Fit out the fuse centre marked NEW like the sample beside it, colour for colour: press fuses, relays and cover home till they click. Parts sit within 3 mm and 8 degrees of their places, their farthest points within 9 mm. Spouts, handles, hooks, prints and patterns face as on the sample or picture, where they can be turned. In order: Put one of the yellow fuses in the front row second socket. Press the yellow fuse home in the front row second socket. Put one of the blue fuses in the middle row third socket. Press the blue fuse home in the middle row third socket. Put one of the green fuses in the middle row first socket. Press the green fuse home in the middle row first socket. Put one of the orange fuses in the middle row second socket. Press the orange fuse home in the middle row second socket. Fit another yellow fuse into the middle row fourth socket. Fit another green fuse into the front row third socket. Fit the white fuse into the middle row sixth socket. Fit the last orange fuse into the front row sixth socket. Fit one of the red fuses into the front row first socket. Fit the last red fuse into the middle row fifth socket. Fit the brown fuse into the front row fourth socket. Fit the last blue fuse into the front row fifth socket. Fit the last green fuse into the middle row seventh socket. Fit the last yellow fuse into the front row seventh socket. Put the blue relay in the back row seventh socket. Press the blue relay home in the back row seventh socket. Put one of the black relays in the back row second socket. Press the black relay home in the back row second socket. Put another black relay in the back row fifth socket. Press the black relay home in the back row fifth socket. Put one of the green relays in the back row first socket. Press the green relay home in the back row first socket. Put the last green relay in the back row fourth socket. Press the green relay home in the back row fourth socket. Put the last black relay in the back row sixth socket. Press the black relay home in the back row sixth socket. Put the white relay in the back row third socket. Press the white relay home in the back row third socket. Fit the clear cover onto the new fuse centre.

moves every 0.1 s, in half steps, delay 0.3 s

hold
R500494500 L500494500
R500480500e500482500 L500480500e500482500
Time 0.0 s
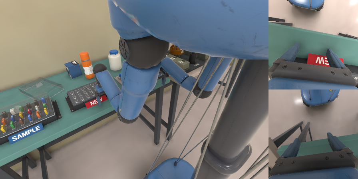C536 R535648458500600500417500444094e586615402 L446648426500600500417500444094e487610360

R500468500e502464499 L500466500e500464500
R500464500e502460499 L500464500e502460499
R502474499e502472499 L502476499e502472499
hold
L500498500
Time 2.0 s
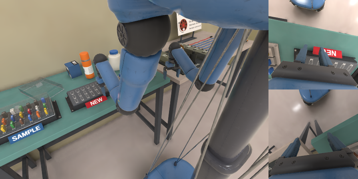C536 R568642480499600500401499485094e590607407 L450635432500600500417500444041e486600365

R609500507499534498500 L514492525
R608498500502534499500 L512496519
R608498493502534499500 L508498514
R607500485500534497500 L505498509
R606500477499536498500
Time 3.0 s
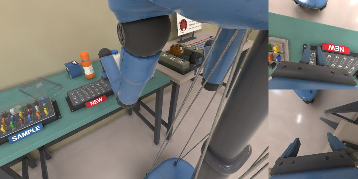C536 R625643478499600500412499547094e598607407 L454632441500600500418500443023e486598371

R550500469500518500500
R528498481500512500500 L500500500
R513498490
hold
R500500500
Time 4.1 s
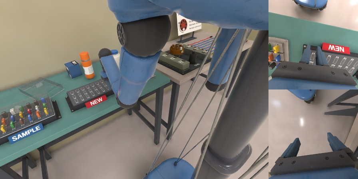C536 R645642468500600500426500567094e602607405 L454632441500600500418500443023e486598372

B519448501
B520447500
B518451500
B515460500
B510472501
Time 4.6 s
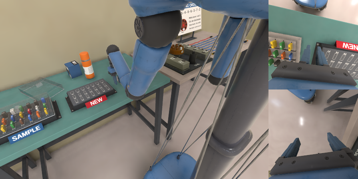C536 R657642485500600500426500567094e614607422 L466632458500600500418500443023e498598388

B505486500
hold
hold
hold
hold
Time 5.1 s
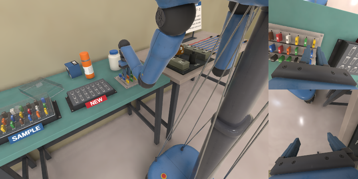C536 R670643503499600499426500567094e626607440 L479632476499600500418499443023e511598406

hold
hold
B500500500
hold
hold
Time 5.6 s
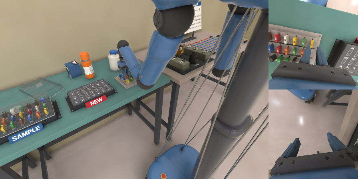C536 R669642501500600500426500567094e626607439 L478632474500600500418500443023e510598405

hold
hold
L501504502
L501510502
L503520500499502498500
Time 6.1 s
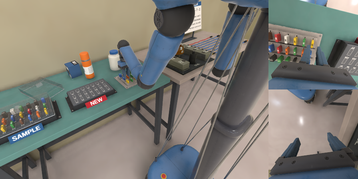C536 R669642501500600500426500567094e626607439 L478632474500600500418500443023e510598405

L502528499
L499540498500500500500
L499548498
L500538500
L500522500
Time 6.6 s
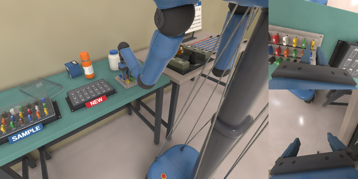C536 R669643502499600500426500567094e626607439 L478636475500600500417500444023e511598405

L500510500
hold
hold
L500498500500500500478
hold
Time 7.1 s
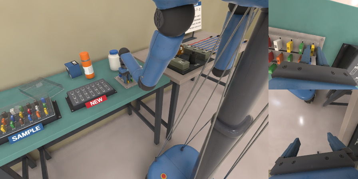C536 R669642502500600500426500567094e626607439 L478645475500600500417500444023e511599403

hold
hold
L498500497
hold
L498498497
L498492497
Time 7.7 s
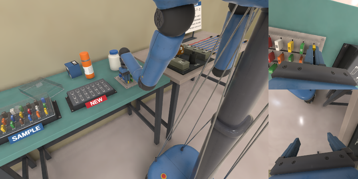C536 R669643502499600500426500567094e626607439 L479645475500600500417500444009e511599403

L498480497
L496460498
L494448495
L483450488
L470462480500500500500
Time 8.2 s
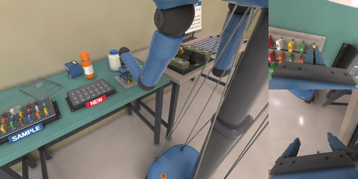C536 R669643502500600500426500567094e626607439 L479643475501600500417500444009e511599403

L449478466501500502500
L431490452
L419498444501500502500
L414500440
L411500437500500500500
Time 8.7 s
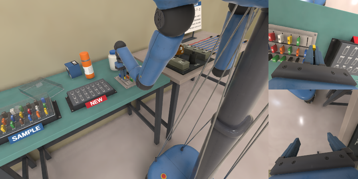C536 R669642502499600500426500567094e626607439 L471632470499600500417500444009e508598403

L411498437497500500500
L412500439
L412500442497500500500
L411498440
L410498438
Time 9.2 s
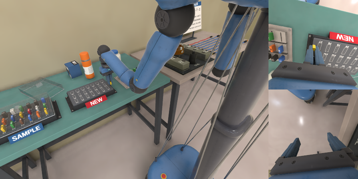C536 R669642501499600500426500567094e626607439 L447632453500600501417500444009e499598397

L410500438
L414500440
L423500446
L432498454
L452498467
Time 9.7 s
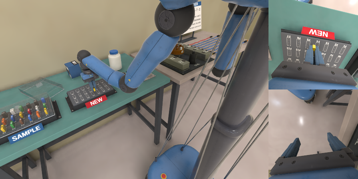C536 R669642502499600500426500567094e626607439 L422632436500600500417500444009e487593394

L471500479
L488504491
L497506500
L500504500
hold
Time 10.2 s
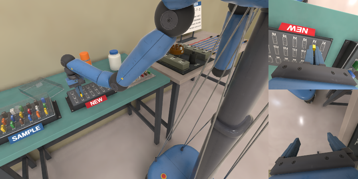C536 R669642502500600500426500567094e626607439 L406632425500600500417500444009e477588391

hold
hold
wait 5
L501506504
L500512510
L500516507
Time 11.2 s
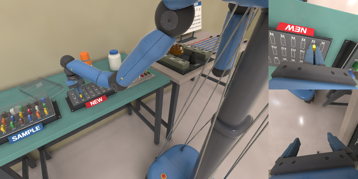C536 R669642502500600500426500567094e626607439 L406633425500600499417500444009e477588391

L500520503
L500526500
L500536500
L500538500
L500534500500500497500
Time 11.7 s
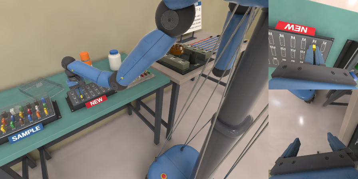C536 R670643501499600500426499567094e626607439 L406635426499600500417499444009e476587392

hold
hold
hold
hold
hold
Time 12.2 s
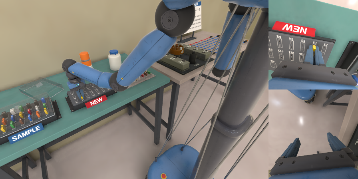C536 R669642501499600500426500567094e626607439 L406639426500600500417500444009e477588391

hold
hold
L498506501
L498502501500500500511
hold
hold
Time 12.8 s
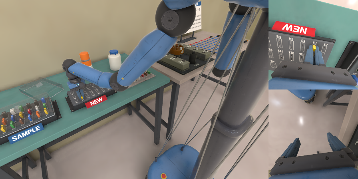C536 R669642501499600500426500567094e626607439 L406639426500600500417499444009e477588391

hold
hold
hold
L500496500
L502484499
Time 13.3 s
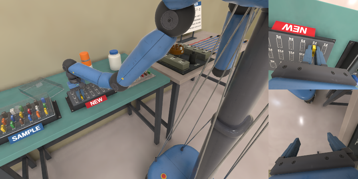C536 R669642501500600500426500567094e626607439 L406639426500600500417499444020e477588391

L502474499
L500468500
L500468500
L500480500
L502492499
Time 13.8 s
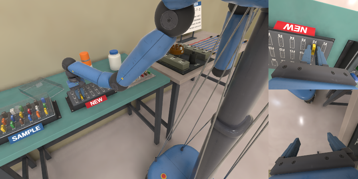C536 R669642502500600500426500567094e626607439 L406636426499600500417499444020e477588391

hold
hold
L500500500500500500481
hold
hold
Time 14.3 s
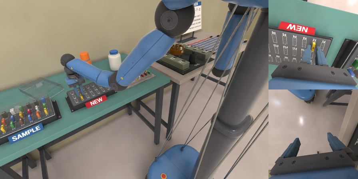C536 R669642502500600500426500567094e626607439 L406632426500600500417499444020e477588391

hold
hold
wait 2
L500508500
L500518500
L502524499
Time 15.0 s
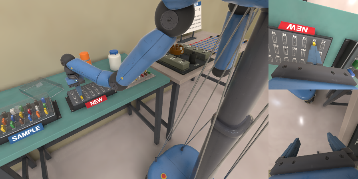C536 R669642502500600500426500567094e626607439 L406632426500600500417499444000e477588392

L500524500
L500528500
L499528498
hold
L500530500
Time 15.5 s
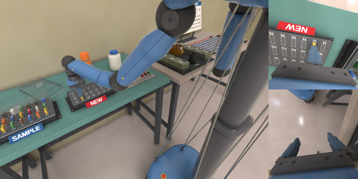C536 R670642501499600500426499567094e626607439 L406634426499600500417499444000e477588391

L500530500500500497500
hold
L499526498
L500512500
L500496500500500497522
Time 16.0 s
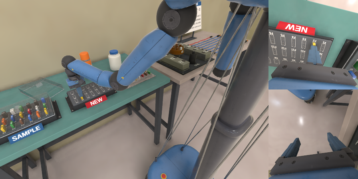C536 R670643501499600500426499567094e626607439 L406634426499600500417499444000e477588392

L501486502
L506478505
L523478517
L540484532
L555492549
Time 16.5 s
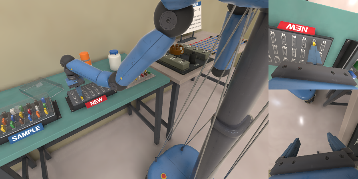C536 R669642502500600500426500567094e626607439 L406632427500600500417500444007e477588392

L566500563500498500500
L571502569
L575500571
L578500571
L579500570500498500500
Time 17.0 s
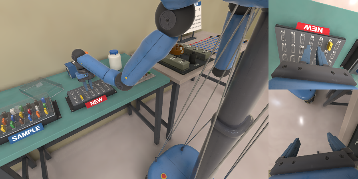C536 R669642502500600500426500567094e626607439 L420630439500600500418500443022e483591395

L578500569
L576500570
L576500573
L576500573
L575498571502498499500
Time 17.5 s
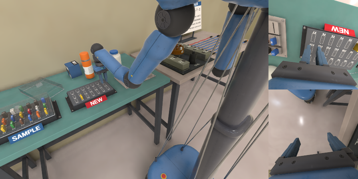C536 R669642502500600500426500567094e626607439 L442630459499600500418499442022e493593402

L575498568
L569500563
L557504552
L538512536
L523522520
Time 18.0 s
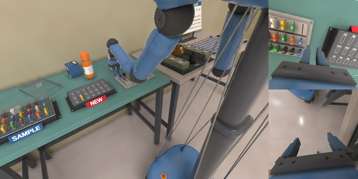C536 R669642502500600500426500567094e626607439 L464630480500600500419500442022e502591413

L510522510
L501518502
L499512498
hold
hold
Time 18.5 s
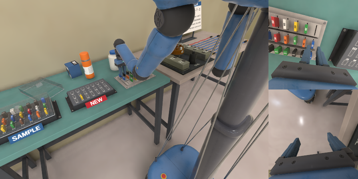C536 R669642502500600500426500567094e626607439 L471634486500600500419500442022e505590415

hold
L501510502500502500500
L501524502500504500500
L502536499
L502540499500502500500
L500530500
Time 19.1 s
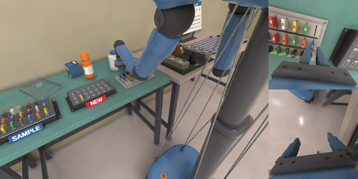C536 R669642502500600500426500567094e626607439 L471636486500600500418500442022e505590415

L500514500
L500506500
hold
hold
L500498500500500500478
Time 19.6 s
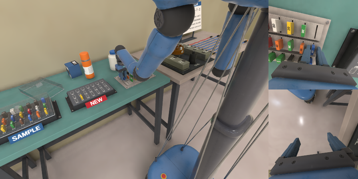C536 R669642502500600500426500567094e626607439 L471644486500600500417500444022e505591414

hold
hold
hold
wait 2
L499498498
L499492498
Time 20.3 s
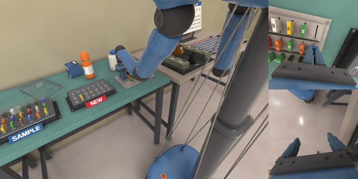C536 R669642502500600500426500567094e626607439 L471645486500600500417500444009e505591414

L499482498
L499464498
L495450496
L485442491
L473440481
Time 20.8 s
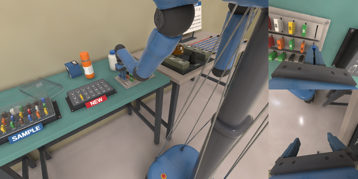C536 R669642502500600500426500567094e626607439 L471642486500600500417500444009e505591414

L454452467
L437470455
L424486447
L418494442
L418498442
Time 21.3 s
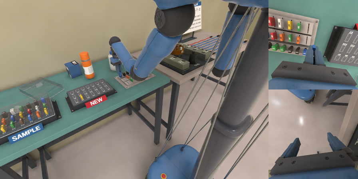C536 R669643502499600500426500567094e626607439 L463627481500600500417500444009e502590414

L416500443
L416500443
L418498442
L418500442
L418500442
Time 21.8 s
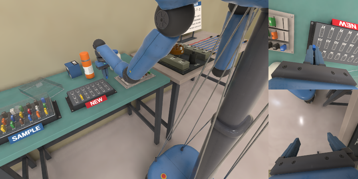C536 R669642502499600500426500567094e626607439 L440626465500600500417500444009e492589408

L416498443
L420500445
L435502454
L450504465
L469514479
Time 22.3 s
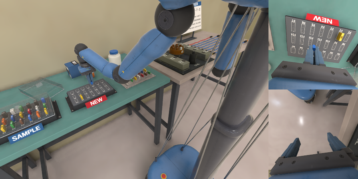C536 R669642502499600500426500567094e626607439 L416626449500600500417500444009e480585403

L484526489
L495526496
L500518500
L502510499
hold
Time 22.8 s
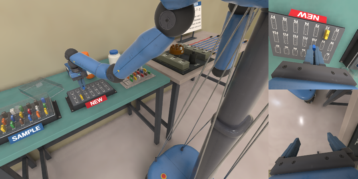C536 R669642502500600500426500567094e626607439 L406631442500600500417500444009e474582400

hold
hold
L501504502500502500500
L500512503
L498518501
L500518500
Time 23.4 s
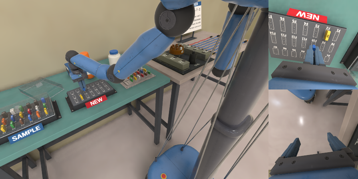C536 R669642502500600500426500567094e626607439 L406633442500600500417500444009e474582400

L500520500
L500528500
L500530500
hold
hold
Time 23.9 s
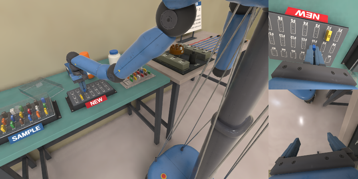C536 R670643501499600500426499567094e626607439 L406635442499600500417499444009e474581400

hold
L500512497
L502500499
L502490499
L501484502
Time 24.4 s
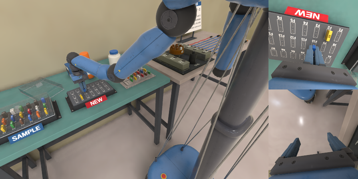C536 R670643501499600500426499567094e626607439 L406635442499600500417500444009e474582400

L503486500
hold
hold
hold
hold
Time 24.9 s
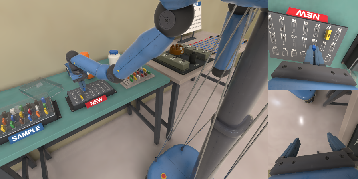C536 R669642502500600500426500567094e626607439 L406633442500600500417500444009e474582400

hold
L499500498
L499500498
hold
hold
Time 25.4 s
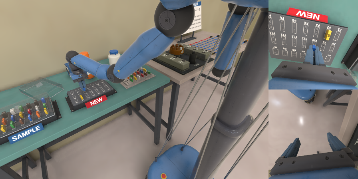C536 R669642502500600500426500567094e626607439 L406633442500600500417500444009e474582400

hold
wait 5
L500502497
L502506496
L500508497
L500506500
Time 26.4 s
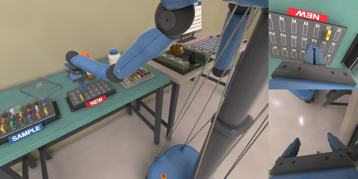C536 R669642502500600500426500567094e626607439 L406634442500600500417500444009e474582400

L500508500
L502510499
L502508499
hold
hold
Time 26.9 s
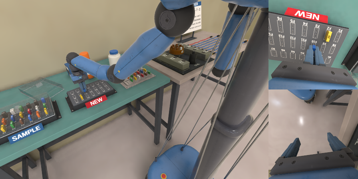C536 R669642502500600500426500567094e626607439 L406636442500600500417500444009e474582400

hold
L500512500
L500516500
L500522500
L500526500
hold
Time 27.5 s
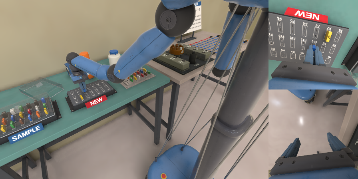C536 R669642501499600500426500567094e626607439 L406636442500600500417500444009e474582400

L502526499
hold
hold
L500506497
L499502498500500500511
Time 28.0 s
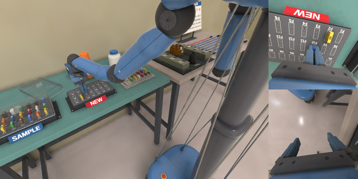C536 R669643502499600500426500567094e626607439 L406638442500600500417500444009e474582400

hold
hold
hold
L502496499
L503484500
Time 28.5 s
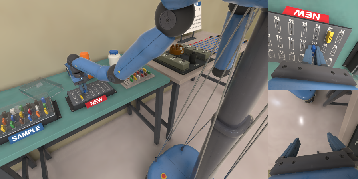C536 R669642502500600500426500567094e626607439 L406638442500600500417500444020e474582400

L503476500
L500472500
L499472498
L499480498
L500492500
